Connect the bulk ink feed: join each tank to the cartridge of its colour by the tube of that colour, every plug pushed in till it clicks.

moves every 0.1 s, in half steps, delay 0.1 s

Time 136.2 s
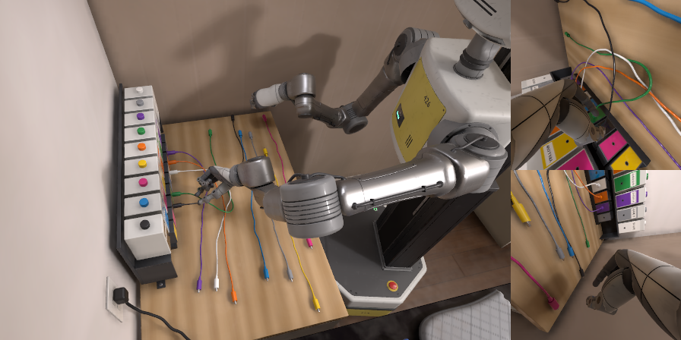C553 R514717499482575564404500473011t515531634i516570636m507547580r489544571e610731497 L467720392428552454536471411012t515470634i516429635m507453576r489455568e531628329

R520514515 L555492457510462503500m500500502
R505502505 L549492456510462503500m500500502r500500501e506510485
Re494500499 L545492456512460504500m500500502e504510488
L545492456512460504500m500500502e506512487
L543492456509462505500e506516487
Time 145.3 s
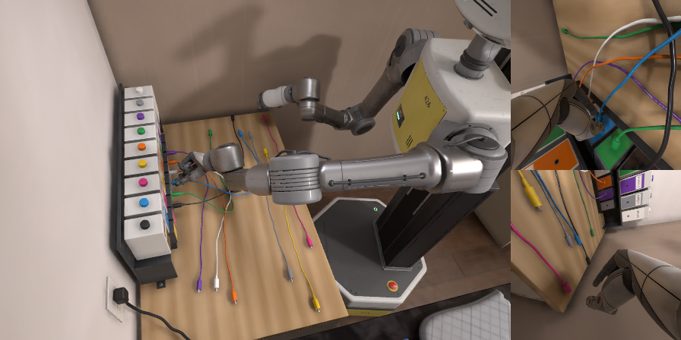C553 R520721503486574566402500480011t515531634i516570636m507547580r489544571e616732497 L445726412423552463521466408001t516462634i517439636m507451568r489453560e526636350

L489496490t508463482i508537480
L488496488
L484496488
L480496485
L478496483
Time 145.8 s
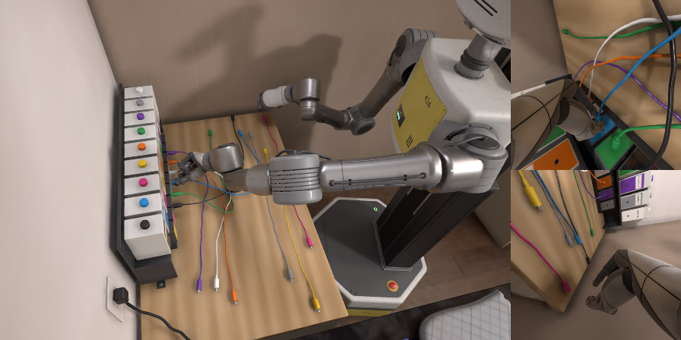C553 R520721503486574566402500480011t515531634i516570636m507547580r489544571e616732497 L445726412423552464521466408000t517461634i517438636m507451568r489453560e526636350

L476496482t505464482i508538479
L475496480t505464482
Lt505464483
Lt505464483
Lt504465483
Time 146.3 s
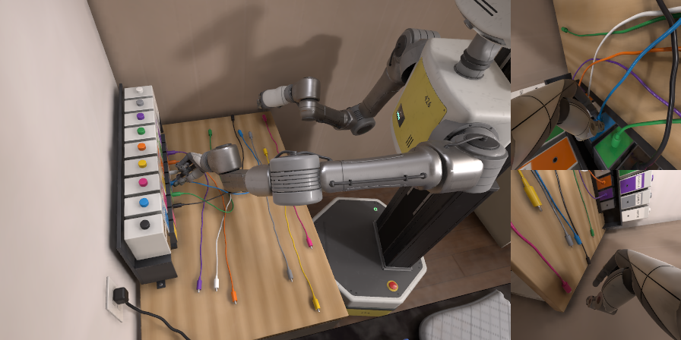C553 R520721503486574566402500480011t515531634i516570636m507547580r489544571e616732497 L444726411423553464520466408000t517460634i517438636m507451568r489453560e526636350

Lt504465483
L484494486t504465483
L490494488t504465483
L497496493t504465483
L504498499t504465483
L510498501t504464483
L510498501t505464482e499496510
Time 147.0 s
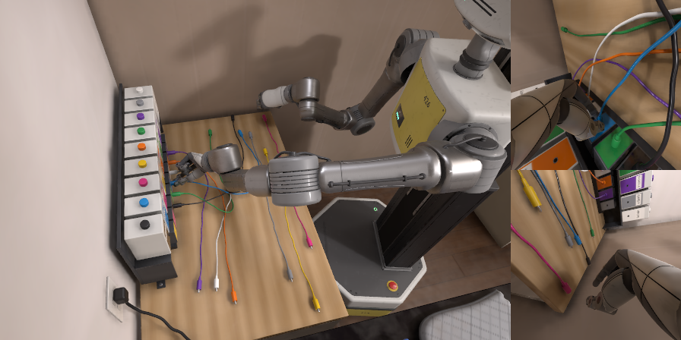C553 R519721503486574566402500480011t515531634i516570636m507547580r489544571e616732497 L444726412423552463521466408000t517461634i517438636m507451568r489453560e526636350

Lt505464482e499498508
Lt505464482
Lt505464482
Lt503472488i505530486
Lt501490497i502511497
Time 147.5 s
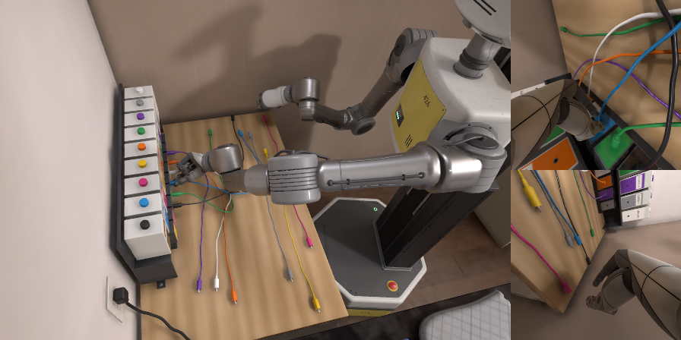C553 R519721503486574566402500480011t515531634i516570636m507547580r489544571e617732497 L444726412422551463521466408000t517461634i517438636m507451568r489453560e526636350

L506498501t500501500i499500500
Li499500500
L508498501i500500499
L517492507t500500499i500500499
L529486512t500502499i500498499
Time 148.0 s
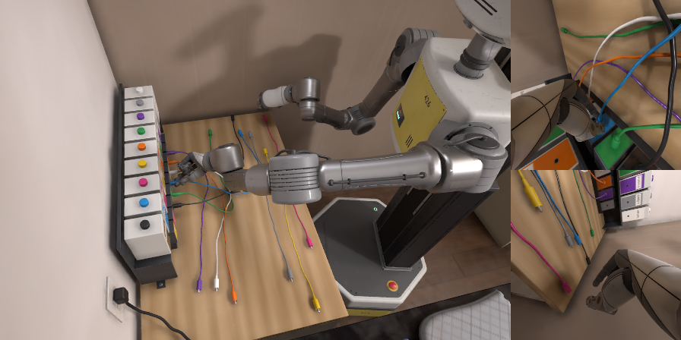C553 R520721503486574566402500480011t515531634i516570636m507547580r489544571e617732497 L445726412423551463521466408003t516463634i517436637m507451568r489453560e526636351

L546478517t499506499i499494499m500501503r500501503
L561474515500496500500t499507500i499493499m500502505r500501506
L577472497504486501500t499504501m500501508r500501506e503464492
Re494502499 L588474476508472503500i500499500m500500505r500501506e504470484
L589480456510464503500m500500503r500502504e504484474
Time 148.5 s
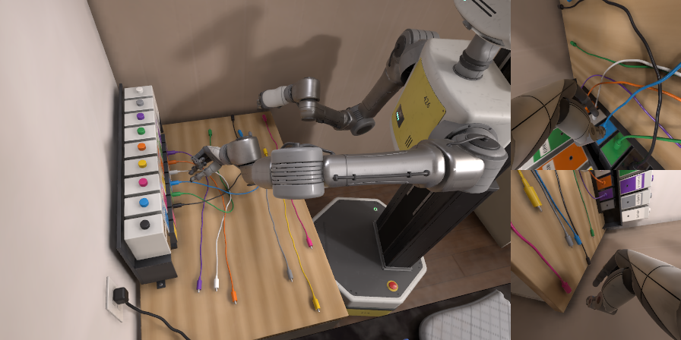C553 R520722503486574566402500479011t515531634i516570636m507547580r489544571e616732497 L460721414425552460527468409012t515470634i516429635m507453575r489455567e526629349

Re500490500 L581482445510460503500t500499500m500500502r500502503e504494470
L576492438510460503500m500500502r500501502e506508473
L570496437510460503500m500500502e506512473
L563492438509460505500m499500502e505510477
Re498496500 L561492438509460505500m499500502e505512477
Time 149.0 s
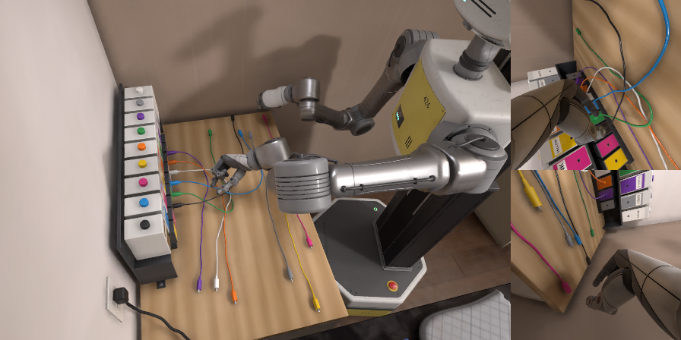C553 R519721503486574566402500480011t515531634i516570636m507547580r489544571e616733497 L479718399439555442556478420011t515469634i517430635m507453578r489457571e528627341

L559496438510458503500m500500502e506516475
L555492439510458503500e506514475
L555498439510460503500e508522471
L555496439509460505500e508518473
L555498439509460505500
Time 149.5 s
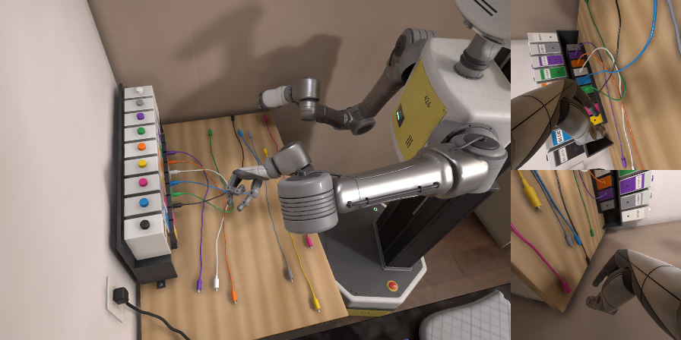C553 R520721503486574566402500480011t515531634i516570636m507547580r489544571e616732497 L495717383460559430581487442011t515469634i517430635m507453580r489457571e529630333

L553496439509458505500
L555498439510458503500
L555498437510460503500
L558500436510460503500e518520460
L558502434510460503500e520516458
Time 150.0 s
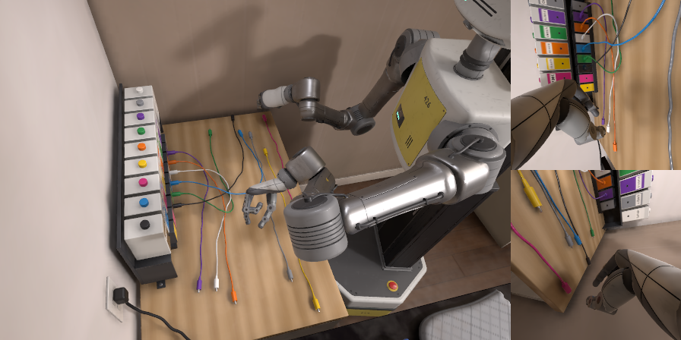C553 R520721503486574566402500480011t515531634i516570636m507547580r489544571e616732497 L509716368482565426596495472011t515469634i517430635m507453580r489457571e533635323

L560506432510460503500e522514457
L563510430510460503500e522504459
L565512426510460503500e524500459
L565516426510460503500e531506450
L563518430508466503500
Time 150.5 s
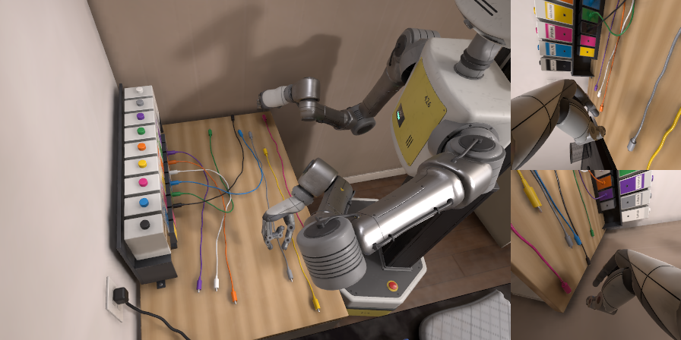C553 R520721503486574566402500480011t515531634i516570636m507547580r489544571e616732497 L526719350505572431600499506011t515469634i517430635m507453580r489457571e539637312

L553514443506474503500
L533510466502484500500
L512504488
hold
hold
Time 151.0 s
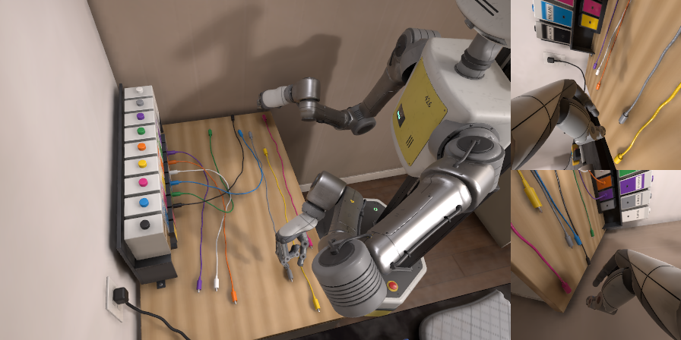C553 R520721502486574566402500480011t515531634i516570636m507547580r489544571e617732497 L535722341514575435598500521011t515469634i517430635m507453580r489457571e546640302

hold
hold
L501524504486500498500e470510542
L501552508473500494500e438514594
L499566510465502493500e428518621
L499564510467502493500e443528617
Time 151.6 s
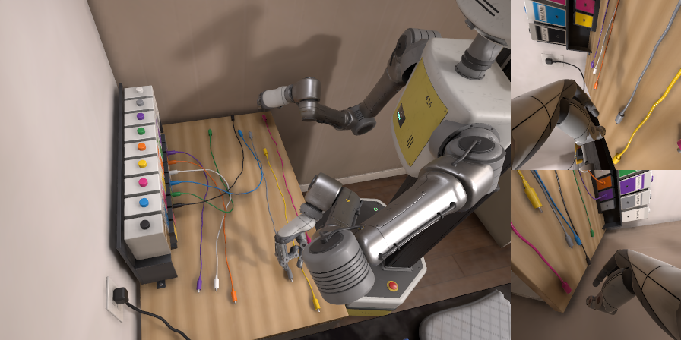C553 R520721502486574566402500480011t515531634i516570636m507547580r489544571e616732497 L535725341515570431598500521011t515469634i517430635m507453580r489457571e540642311

L501552506479500495500e469532578
L502540502490500499500e488532543
L502522500
hold
hold
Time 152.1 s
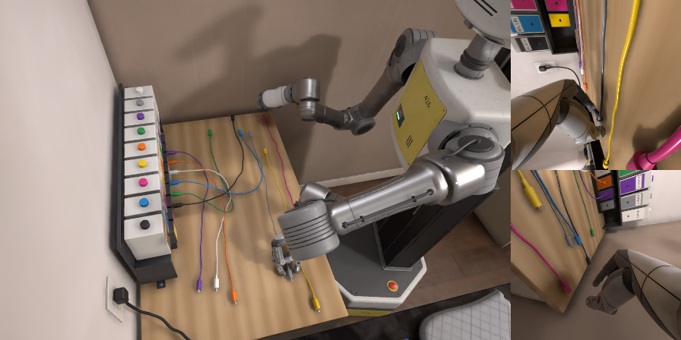C553 R520721503486574566402500480011t515531634i516570636m507547580r489544571e616732497 L534738342517554418598500521011t515469634i517430635m507453580r489457571e532649328

hold
L502500500t501496500i500503500
Lt501495500i500504500
Lt501495500i500505500
Lt501494500i501506500
Lt501494500i501505500
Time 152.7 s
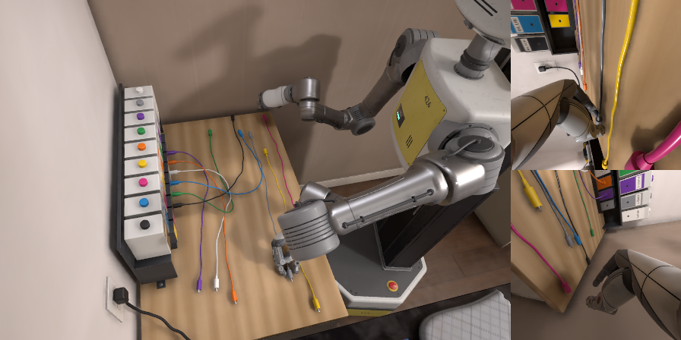C553 R520721503486574566402500480011t515531634i516570636m507547580r489544571e616732497 L534739342517555418598500521007t516466635i516432636m507453580r489457571e532649328

Lt501493500i501506500
L502502498t501493499i501507499
L502500498t501492498i501507498
L500488502t502482493i503517493m500500498r500500498e492480513
L497472504t503472488i505526488m500500496r500500497e487458522
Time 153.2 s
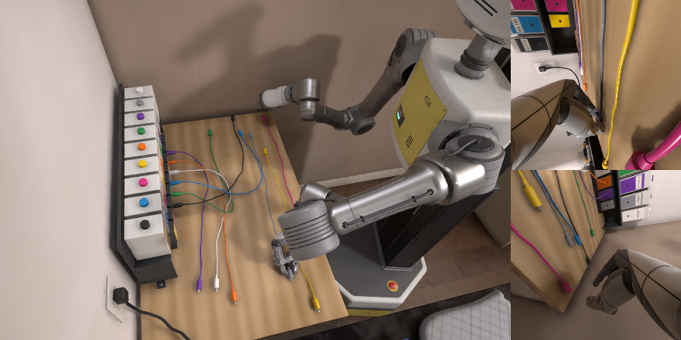C553 R520721503486574566402500480011t515531634i516570636m507547580r489544571e616732497 L534739342517554418598500521002t516463636i517436636m507453580r489457571e532649328

L493450509t503470487i505528487r500500497e487442520
Re498498500 L492432515t502478491i504521491m500500497r500500497e489426521
L489416519500506500500t501486495i502513495m500500497r500500497e490410525
L487402522498516498500t501485495i501515495m500500497r500500497e495398520
L484398530498522498500t502482494i502518493m500500497r500499497e502402514
